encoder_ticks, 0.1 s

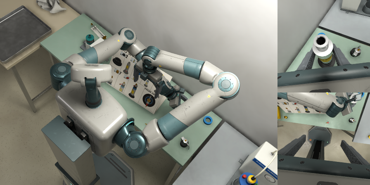R joints 121 22 -92 132 -61 79 -74, 360 -46 467, 0 0 -100, 0 -100 0, 128. L joints 82 3 -114 97 32 -41 -109, 590 -222 164, 39 -58 -72, -82 -57 0, 57. Torso joints 901. Base. Camera -309 -488 1761, 41 30 -86, 67 -74 7
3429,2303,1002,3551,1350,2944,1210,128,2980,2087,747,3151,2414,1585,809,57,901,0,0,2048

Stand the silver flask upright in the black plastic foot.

3429,2303,1002,3551,1350,2944,1210,128,2960,2086,743,3137,2395,1591,811,44,901,0,0,2048
